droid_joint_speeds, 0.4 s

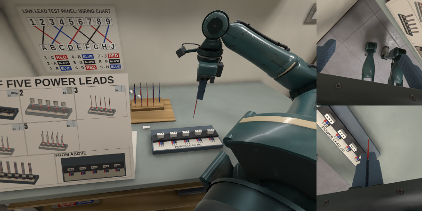R joints 96 95 -67 118 104 -115 -6, 291 -437 166, 0 1 -100, 54 -84 0, 1. L joints 140 38 -120 85 -53 98 -141, 461 233 269, 0 0 -100, 0 -100 0, 110. Torso joints 259. Base. Head -43 35. Camera 95 -60 404, 60 -55 -58, -68 -73 0

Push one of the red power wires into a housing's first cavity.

[-0.32, 0.55, 0.34, 0.37, 0.23, 0.14, -0.14, 1.00, 0.00, -0.01, 0.00, -0.02, 0.00, 0.01, -0.01, 0.00, -0.003, 0.000, 0.000, 0.000, 0.00, 0.00]
